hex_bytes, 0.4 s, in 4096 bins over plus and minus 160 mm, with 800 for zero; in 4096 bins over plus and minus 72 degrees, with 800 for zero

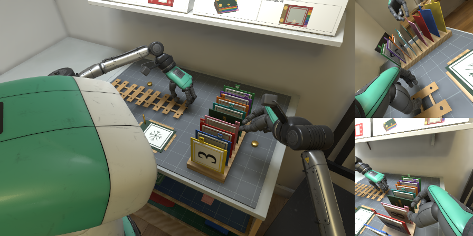R 165 499 455, -58 74 33, 48 -1 88, 4, tips 15 33 124, 16 60 125, 6 44 74, -10 40 66, -21 39 60. L -16 608 693, 0 100 0, -88 0 48, 34, tips 15 -22 124, 24 -71 125, 6 -72 125, -10 -40 66, -21 -39 60. Base. Camera 667, -4 71 70, 100 6 0

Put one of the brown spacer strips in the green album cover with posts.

800800800800800800F538008008008008008008008008008008008008008008008017E28AD8097F6801A43800800800800800800800800800800800800800800800800800800
